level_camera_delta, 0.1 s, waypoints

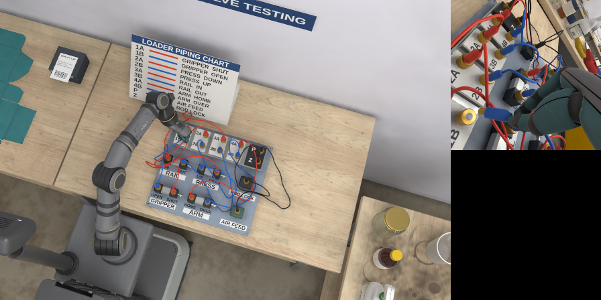R -132 1833 597, -11 98 -17, 85 1 -53, 0, tips 15 32 106, 14 45 106, 5 37 57. Base. Camera 1957, 2 96 29, 100 -2 0

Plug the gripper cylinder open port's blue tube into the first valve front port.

R500514500497499501500t498509497i501492498m500500499 B500500500
